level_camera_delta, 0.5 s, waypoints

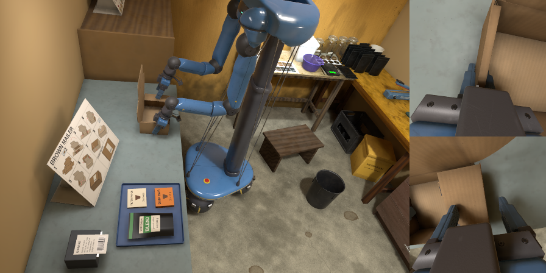R -117 1066 1448, -34 94 -5, -6 3 100, 79. L -105 1158 1206, -36 93 -2, -6 0 100, 13. Base. Camera 1983, 11 69 72, 99 -16 0

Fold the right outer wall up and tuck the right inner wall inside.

R500513497492500501500 L499504501500499502492 B500500500
